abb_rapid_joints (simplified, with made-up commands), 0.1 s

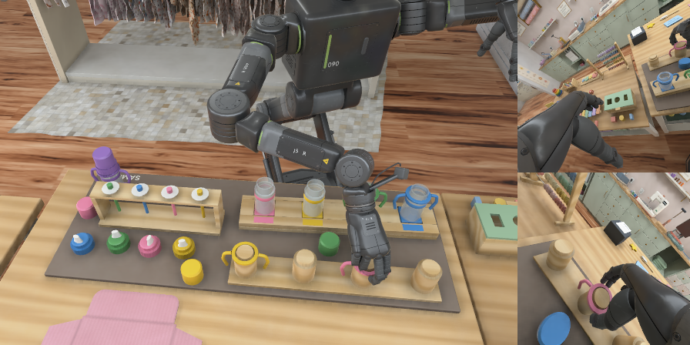R joints 89 37 -87 83 56 -64 54, 642 -192 93, 0 0 -100, 100 -2 0, 60, tips 15 9 125, 24 85 125, 6 84 126, -10 40 66, -22 39 59. L joints 116 64 -64 127 91 -104 62, 375 245 351, 0 0 -100, -100 0 0, 96, tips 15 12 123, 21 -106 124, 4 -106 125, -13 -107 122, -28 -104 102. Torso joints 234. Base. Camera 1028 -556 855, -67 20 -71, 30 95 -1
T_ROB_R: MoveAbsJ [88.9,37.3,-87.0,82.7,55.6,-64.1,54.1], v10, fine, tool0;
T_ROB_R: g_MoveTo 60.3;
T_ROB_R: Set_thumb [15.0,9.2,124.7];
T_ROB_R: Set_index [23.6,84.7,125.1];
T_ROB_R: Set_middle [6.4,84.2,125.6];
T_ROB_R: Set_ring [-10.1,40.4,65.6];
T_ROB_R: Set_little [-21.8,39.2,59.1];
T_ROB_L: MoveAbsJ [116.0,63.5,-63.6,126.7,91.1,-103.7,61.7], v10, fine, tool0;
T_ROB_L: g_MoveTo 96.0;
T_ROB_L: Set_thumb [15.1,12.0,123.1];
T_ROB_L: Set_index [21.1,-105.7,124.2];
T_ROB_L: Set_middle [4.0,-106.2,125.3];
T_ROB_L: Set_ring [-12.5,-106.9,121.5];
T_ROB_L: Set_little [-28.1,-104.4,102.2];
Set_torso [233.9];
Set_base [0.0,0.0,0.0];

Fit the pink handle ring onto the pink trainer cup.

T_ROB_R: g_MoveTo 53.8;
T_ROB_R: Set_thumb [15.0,11.8,124.7];
T_ROB_R: Set_index [23.6,81.2,125.6];
T_ROB_R: Set_middle [6.4,80.2,125.1];
T_ROB_R: Set_ring [-10.1,40.4,66.5];
T_ROB_R: Set_little [-21.1,39.1,58.6];
